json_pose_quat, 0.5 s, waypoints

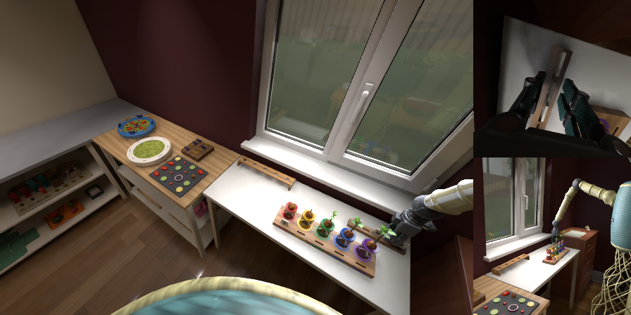R 653 -575 862, 0 0 -100, -92 39 0, 34. Base. Camera 132 18 1667, 73 17 -67, 23 -97 0
{"arm": {"position": [0.653, -0.575, 0.862], "rotation": [0.002, 0.551, -0.835, 0.001], "gripper": 0.034}, "base": [0.000, 0.000, 0.000]}

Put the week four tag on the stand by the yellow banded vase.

{"arm": {"gripper": 0.000}, "base": [0.000, 0.000, 0.001]}
